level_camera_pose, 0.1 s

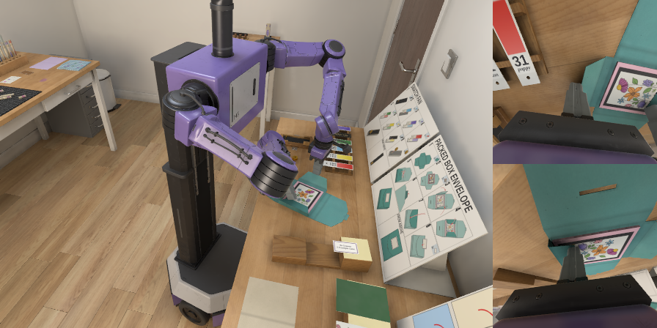R 184 788 827, 40 88 -26, 55 -1 84, 0. L 298 779 961, 0 100 0, -55 1 -83, 0. Base. Camera 813, 2 62 79, 100 -3 0
R546697457540588474555499584000 L574695490500600500445501417000 B500500500

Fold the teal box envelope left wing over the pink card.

R546698457539588475555499584004 L576698492500600500445500417005
